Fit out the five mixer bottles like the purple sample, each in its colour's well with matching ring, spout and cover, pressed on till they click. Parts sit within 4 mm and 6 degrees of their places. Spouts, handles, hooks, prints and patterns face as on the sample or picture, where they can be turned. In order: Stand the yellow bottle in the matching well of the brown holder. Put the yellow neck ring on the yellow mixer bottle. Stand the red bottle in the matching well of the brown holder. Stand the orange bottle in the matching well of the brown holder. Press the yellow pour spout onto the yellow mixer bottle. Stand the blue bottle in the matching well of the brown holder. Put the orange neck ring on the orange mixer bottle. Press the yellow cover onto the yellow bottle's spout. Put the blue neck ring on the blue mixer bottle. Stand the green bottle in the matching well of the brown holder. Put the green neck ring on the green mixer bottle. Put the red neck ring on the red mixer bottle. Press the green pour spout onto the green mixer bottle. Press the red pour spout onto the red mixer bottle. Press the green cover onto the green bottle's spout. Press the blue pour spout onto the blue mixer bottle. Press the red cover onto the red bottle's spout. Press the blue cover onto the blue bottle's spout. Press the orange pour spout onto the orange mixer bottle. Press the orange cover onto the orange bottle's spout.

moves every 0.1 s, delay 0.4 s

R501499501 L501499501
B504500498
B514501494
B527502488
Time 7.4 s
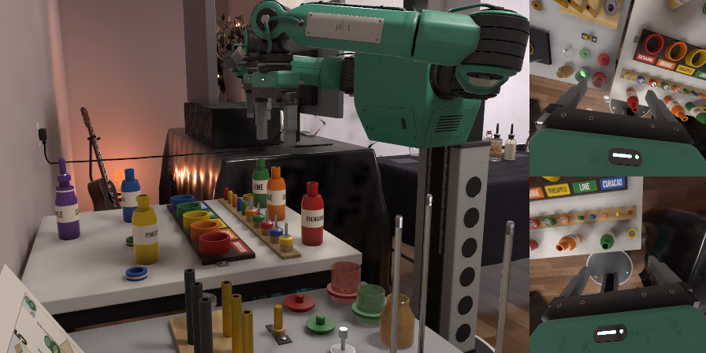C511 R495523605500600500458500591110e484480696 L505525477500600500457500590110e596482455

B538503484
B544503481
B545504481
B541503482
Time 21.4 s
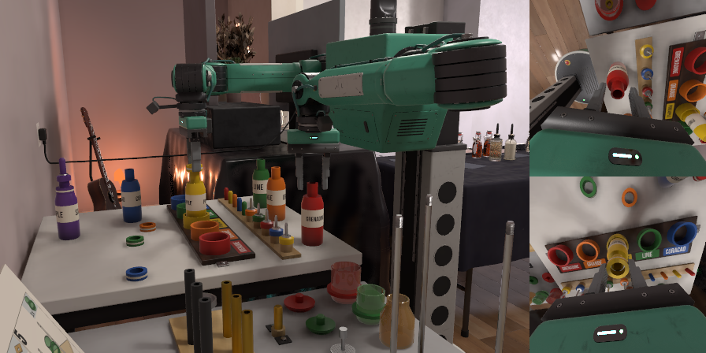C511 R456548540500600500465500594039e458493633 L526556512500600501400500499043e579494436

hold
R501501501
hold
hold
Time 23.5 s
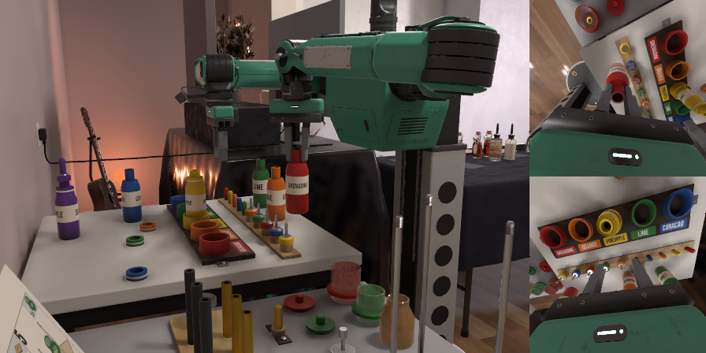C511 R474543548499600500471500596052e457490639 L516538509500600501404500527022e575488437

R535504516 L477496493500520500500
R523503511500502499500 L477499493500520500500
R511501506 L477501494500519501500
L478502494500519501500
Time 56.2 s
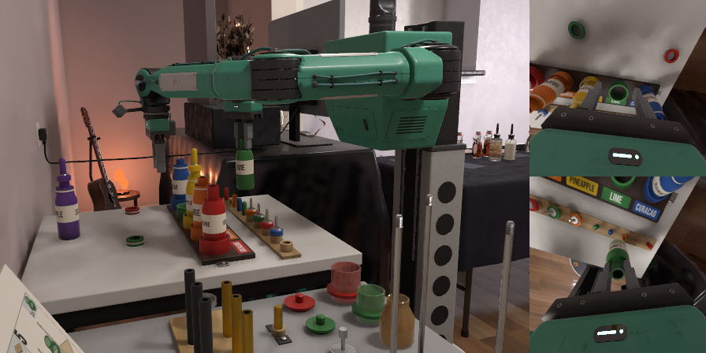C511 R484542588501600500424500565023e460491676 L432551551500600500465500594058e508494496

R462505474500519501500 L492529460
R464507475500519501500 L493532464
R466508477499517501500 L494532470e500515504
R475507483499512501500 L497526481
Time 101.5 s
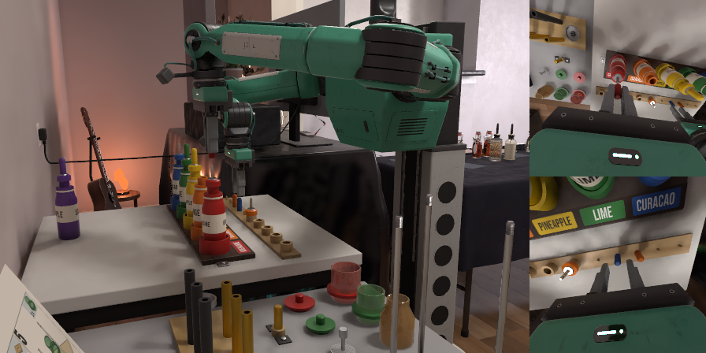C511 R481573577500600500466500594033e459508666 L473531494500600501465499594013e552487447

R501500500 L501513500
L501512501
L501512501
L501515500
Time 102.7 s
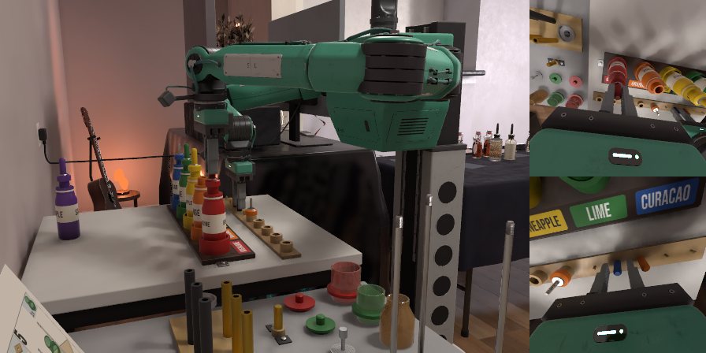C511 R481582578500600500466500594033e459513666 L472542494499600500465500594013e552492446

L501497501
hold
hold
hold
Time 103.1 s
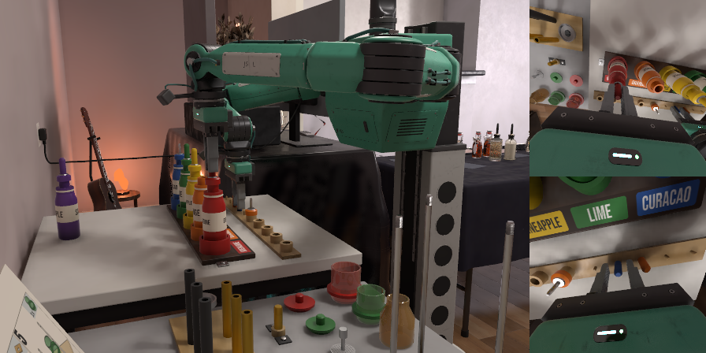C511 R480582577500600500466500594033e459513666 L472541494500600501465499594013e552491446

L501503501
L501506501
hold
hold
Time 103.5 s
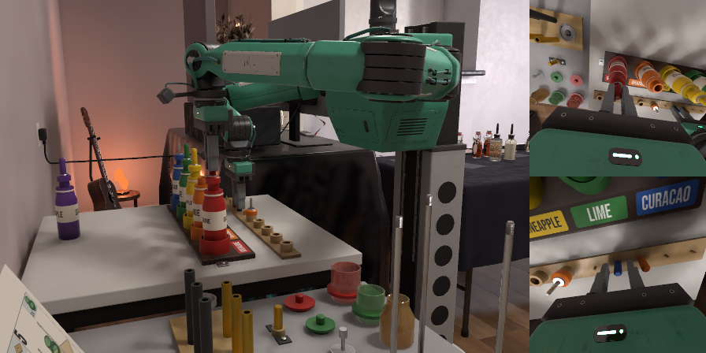C511 R480582577500600500466500594033e459513666 L472541494500600500465499594013e552491446

L501500500
hold
R501499501499500500467 L501500501500500500535
hold
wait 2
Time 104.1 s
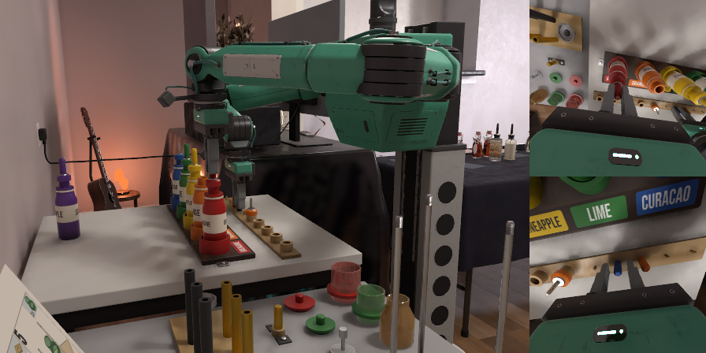C511 R481582577500600500466500594033e459513666 L473542494500600500465499594013e552492446

R500498500 L501498500
R500493500 L501492501
R500485501 L501485502
R496472502 L503474509e494486504
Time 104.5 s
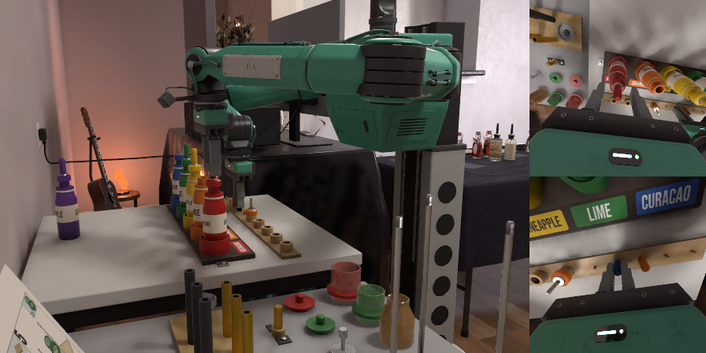C511 R481582577500600500466500594013e459513666 L473542494500600501465499594048e552492446

R490460503 L506468517
R483455504 L510480531
R478455505 L513501542
R473456506e500474507 L514518544
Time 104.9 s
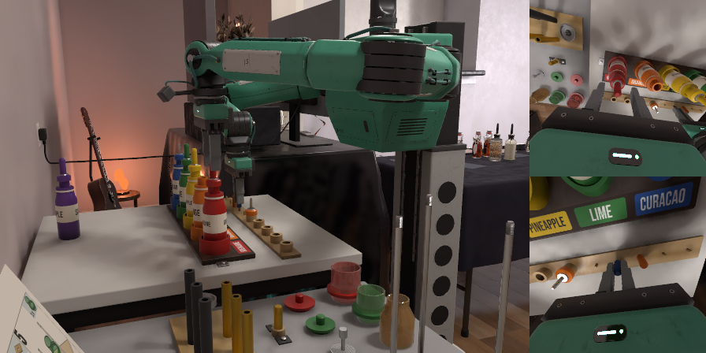C511 R480578577500600500466500594013e459511666 L473539495500600501465499594048e552491446

R470456506e500472508 L514526542
R469458506e501477507 L514530540e483513511
R467460507 L514532539
R465461508 L513531539
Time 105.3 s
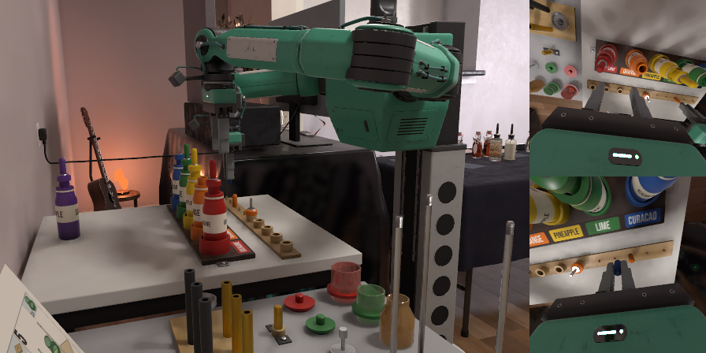C511 R473559579500600499465501594013e459502670 L476534508500600500465500594048e549487448

R463466508 L514534539
R462470507 L512532538
R462476507 L513532538
R471487506 L513529538
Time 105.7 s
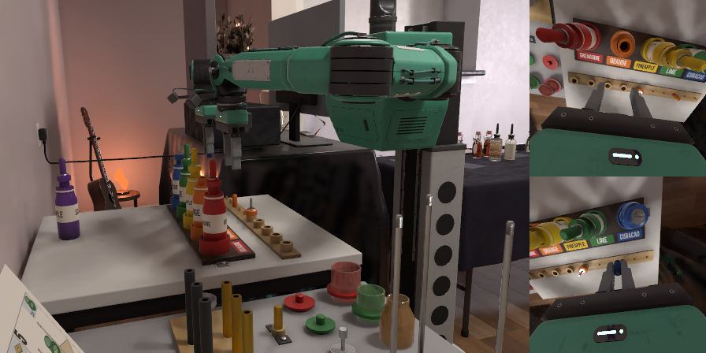C511 R459542581500600499466501594013e459491674 L482547525500600500465500594048e542492453

R481495504 L513524536e481513520
R491499502 L510516527e485509517
L507509518
L504504509
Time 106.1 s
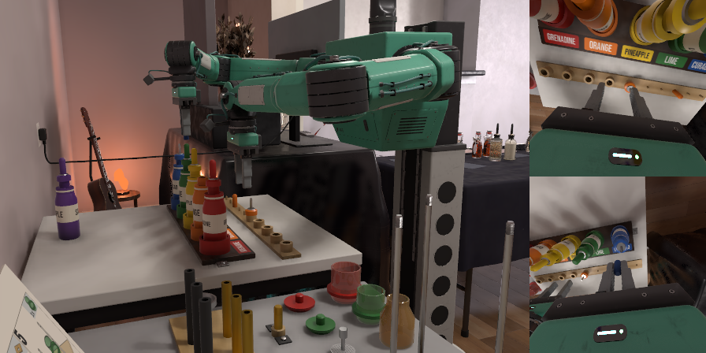C511 R443531584501600499466501594013e459486675 L486561541500600500465500594048e534500460

hold
hold
hold
hold
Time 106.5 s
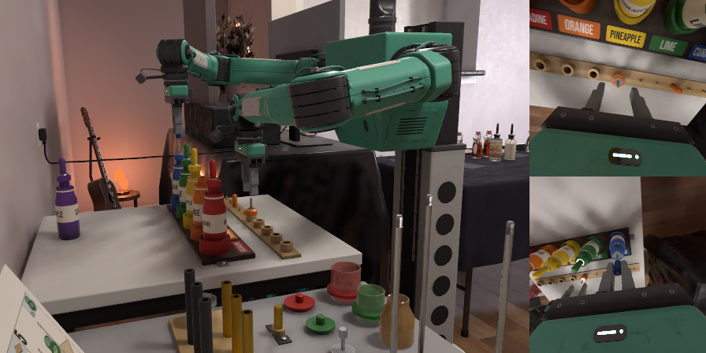C511 R439530585500600499465501594013e459486675 L489567552500600500465500594048e527505467

hold
R502499499 L501499498
hold
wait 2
R502505500 L501507500
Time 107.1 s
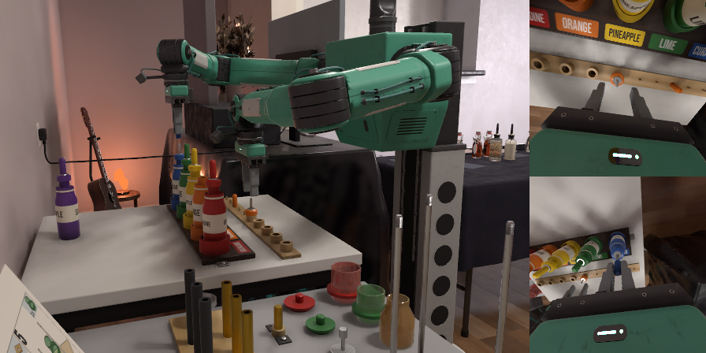C511 R439530585500600499466501594013e459486675 L489567552500600500465500594048e527505467

R502511500 L501516500
R502515501 L501526500
R501516501 L501529500
R501516500 L501525500
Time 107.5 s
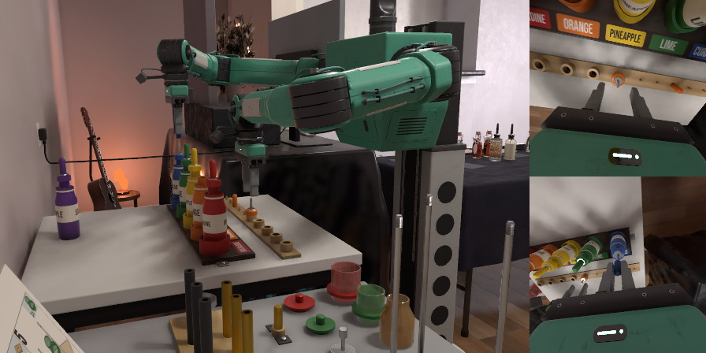C511 R439530585500600499466501594013e459486675 L489568552500600500465500594048e527505467

R501515500 L501517500
R502514500 L501508500
R502512500
R501511500
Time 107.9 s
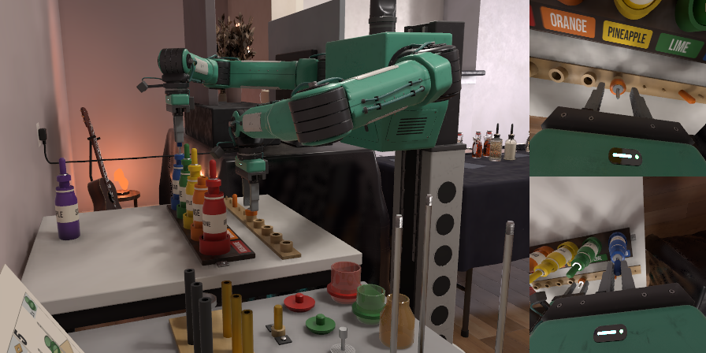C511 R439537585500600499466501594013e459489675 L489579552500600500465500594048e527511468

R501514500
R501516500e499505498
R500515500
R501508501
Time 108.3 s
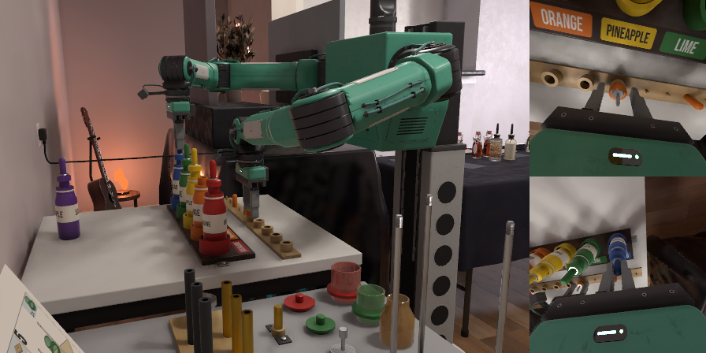C511 R439541585499600499466501594013e459491675 L490582552500600500465500594048e528513468

R501501501 L500500500
R501496501
R502493500
R502492500
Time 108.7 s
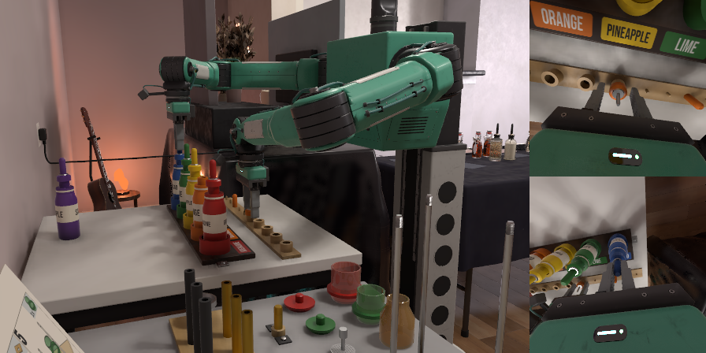C511 R439542585499600499466501594013e459491675 L490582552500600500465500594048e528513468

hold
hold
hold
R501503500
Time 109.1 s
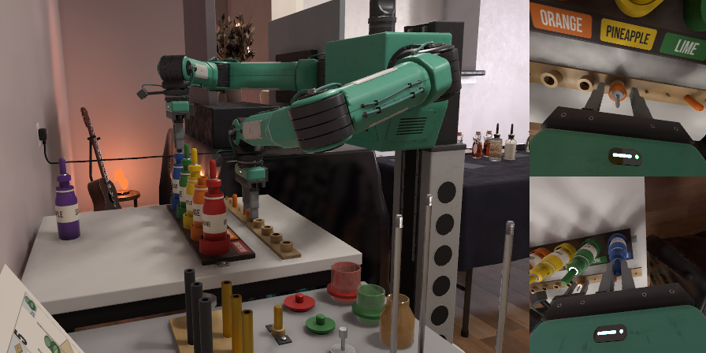C511 R439540585500600499466501594013e459490675 L489582552500600500465500594048e528513468

R502506500
R502505500
hold
hold
R500500500500500500519 L501500500500500500460
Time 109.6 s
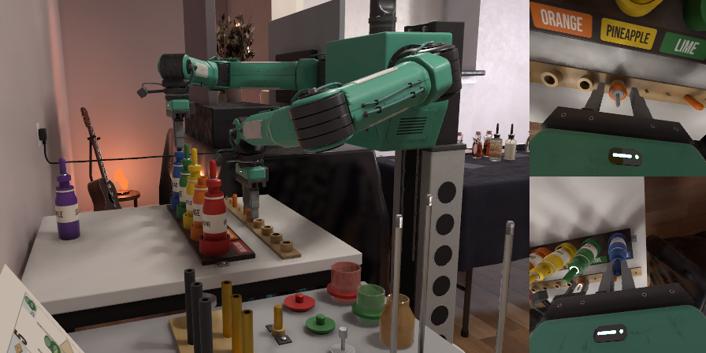C511 R439540585500600499466501594013e459490675 L489582552500600500465500594048e528513468

L501499500500500500460
L501499500500500500460
L501499500500500500490
R502495500 L501496500500500500490
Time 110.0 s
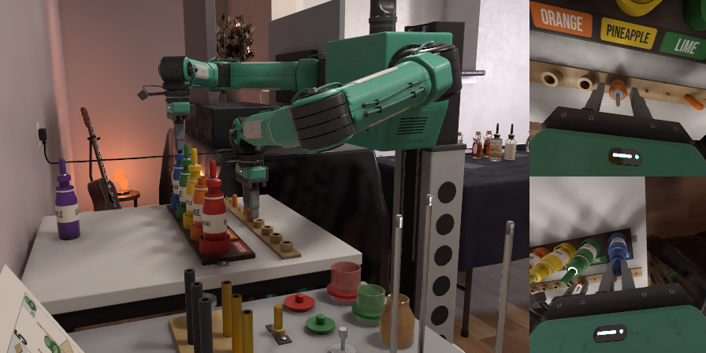C511 R440541585500600499466501594013e459491675 L490582552500600500465500594048e528513468

R502489500 L501489500500500500490
R505479500 L498478496
R511469501 L492466489e502479492
R522477502 L487458481e504473490
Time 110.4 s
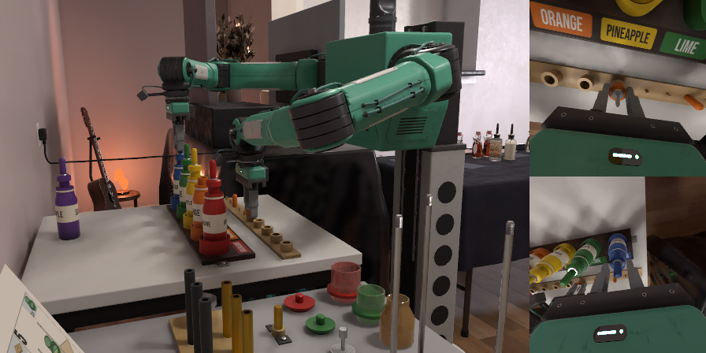C511 R439542585500600499466501594032e459491675 L490582552500600500465500594030e528513468

R533500502 L483457475e507473488
R538523503 L479459471
R536535503 L476460469
R532539502 L475462467
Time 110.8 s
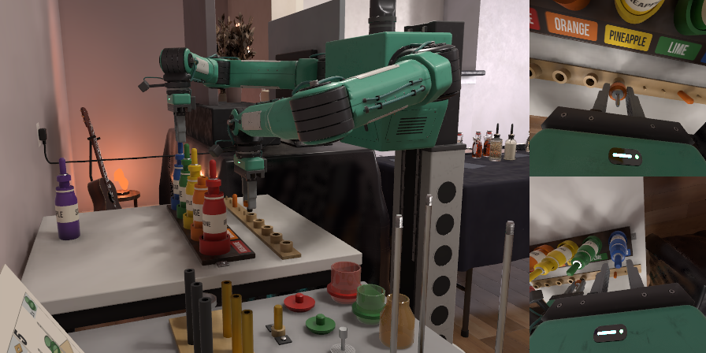C511 R441534585500600499466501594032e460488676 L488574550500600500465500594030e528508466

R530541502e500516500 L475465466
R530541502e500517499 L475470464e506484492
R529540503e501521499 L475476464
R528539503500500500500 L477483469
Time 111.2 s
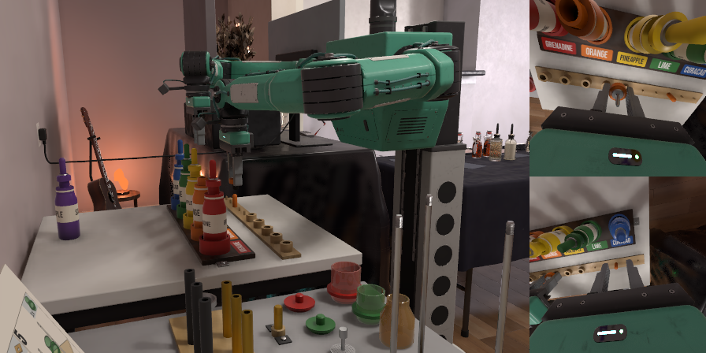C511 R455540586500600499466501594032e460490679 L479556538500600501465499594030e532498461

R527539503 L484494478
R522532502 L491498487
R516522501
R509511501
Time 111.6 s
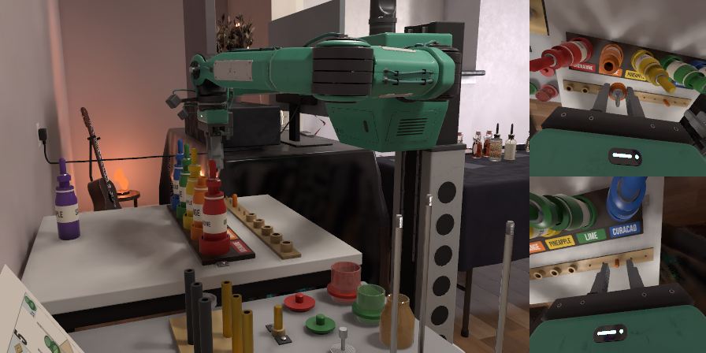C511 R465556587500600500466500594032e460498679 L470544525500600501465499594030e535491458

R505504501
hold
hold
hold
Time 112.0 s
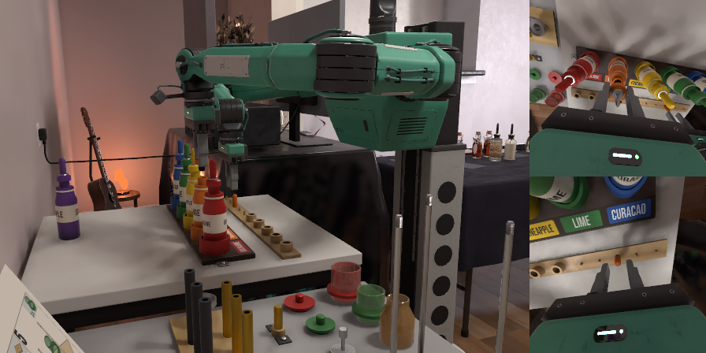C511 R476572588500600500466500594032e461506678 L464542516500600501465499594030e536491457

hold
hold
L501499501
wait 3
R501509500 L501505501
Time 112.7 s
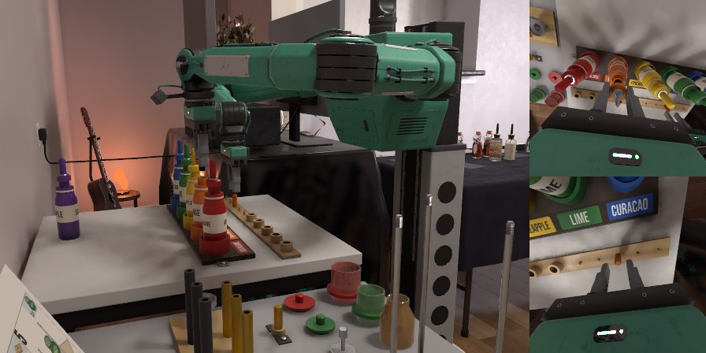C511 R477573588500600500466500594032e461507678 L464542516500600501465500594030e536491457

R501518500 L502511501
R501522500 L502515500
R500519500 L501515500
R501511500 L501514500
L501512500
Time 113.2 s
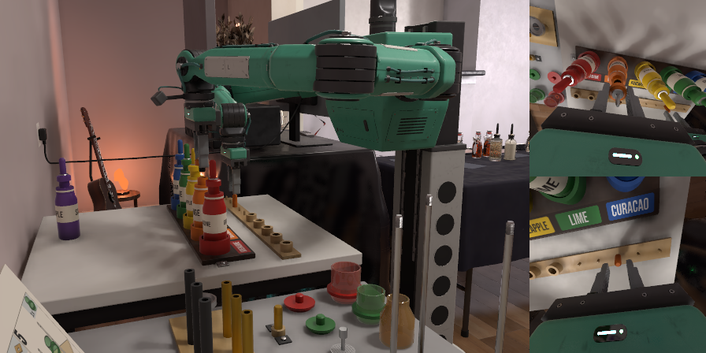C511 R477575588500600500466500594032e461507678 L464543517500600501465500594030e536491457

L501512500
L502515500
L501516500500500500500
hold
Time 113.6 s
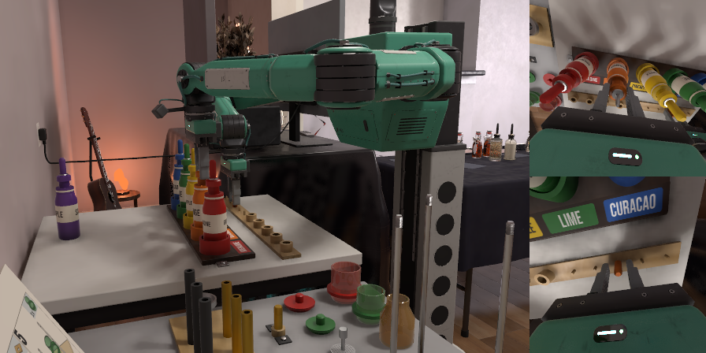C511 R477582588500600500466500594032e462511678 L464549516500600500465500594030e536494457

L502510500
L502503500
R500499500 L502502500
hold
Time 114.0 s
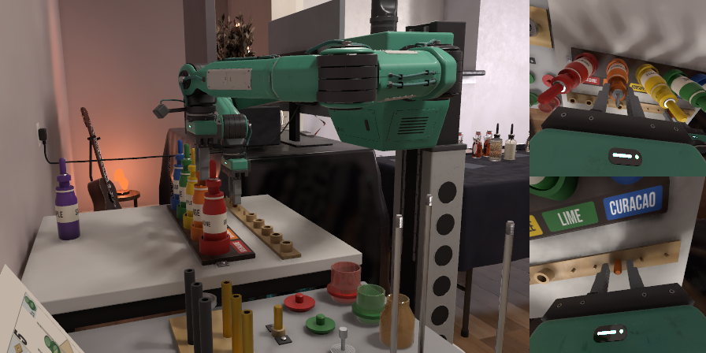C511 R477582588500600500466500594032e462511678 L464550516499600500465499594030e536495457

hold
hold
R501500500500500500468 L502502501500500499520
hold
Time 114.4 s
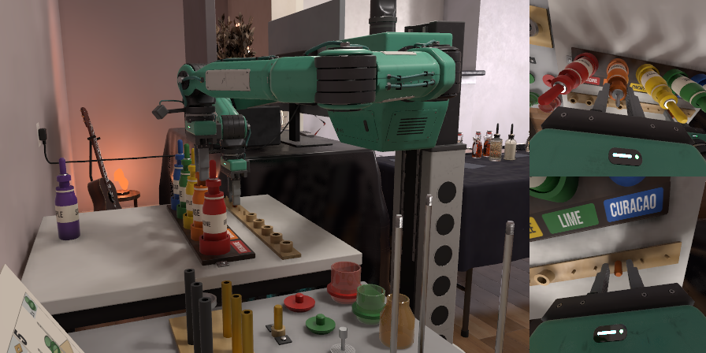C511 R477582588500600500466500594032e462511678 L464550516499600500465499594030e536495457

hold
L501498500
R501497501 L501497500
R501491500 L501492500
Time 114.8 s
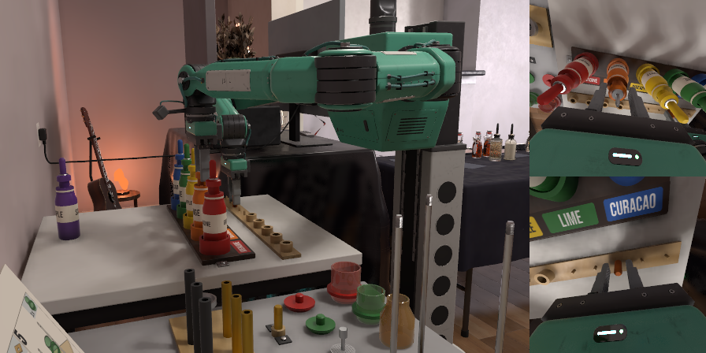C511 R477582588500600500466500594019e462511678 L464550516500600500465500594050e536495457

R500483498 L501485500e499490500
R498472487 L502472498
R496463474 L505462494
R494461463 L512461483
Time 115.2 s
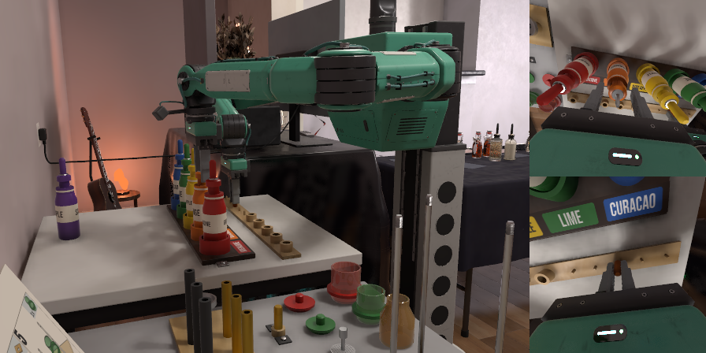C511 R477581588500600500466500594013e462511678 L464550516500600500465500594050e536495457

R493463457 L519468471
R493465453 L524478463
R492466453 L527487460
R492467453e497481454 L528494458e539498477
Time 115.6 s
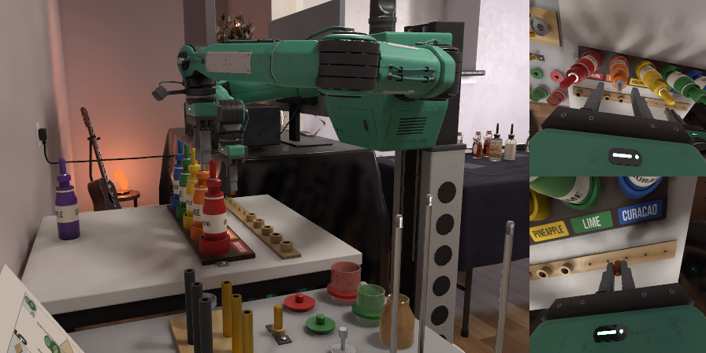C511 R475569581500600500466500594013e460507673 L465538515500600500465500594050e537490456

R492467453 L528498459
R492468453 L527501460
R491469453 L525503464
R491470452 L518504474
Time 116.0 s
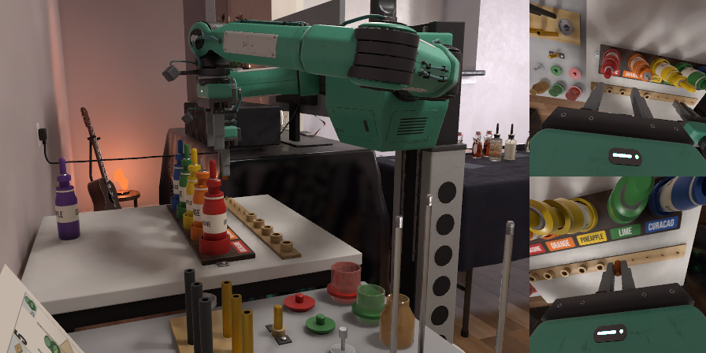C511 R472555561500600500466500594013e457500655 L475530499500600501465499594050e550487448

R491470452 L512503484
R491473454 L505501494
R492477457 L502500499
R494485467
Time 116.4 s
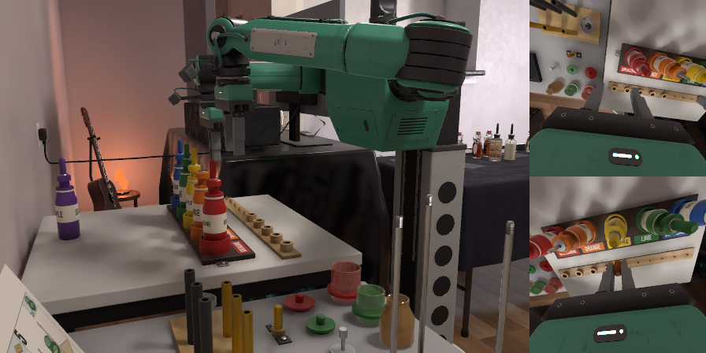C511 R468541541500600500466500594013e458492635 L486531483500600501465499594050e567487440

R496493479
R498498491
hold
hold
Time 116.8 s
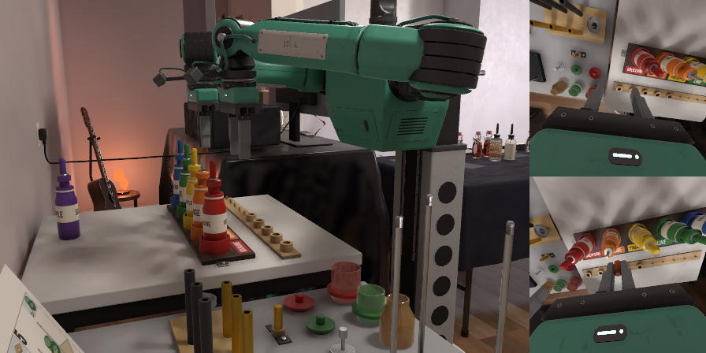C511 R465531521501600500466500594013e463486615 L488532480500600501465499594050e571488439

hold
hold
hold
hold
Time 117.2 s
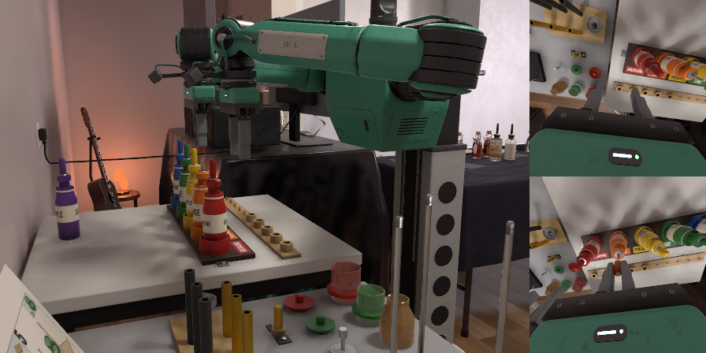C511 R464530517500600500466500594013e466484610 L488532480500600500465500594050e571488439

R500499503
hold
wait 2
R501506501
R501512501
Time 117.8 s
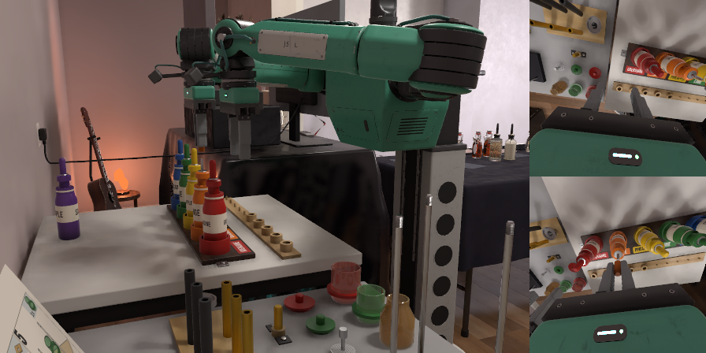C511 R464530517500600500466500594013e466484610 L488532480500600500465500594050e571488439

R501516502
R500516502
R501516502
R501514501
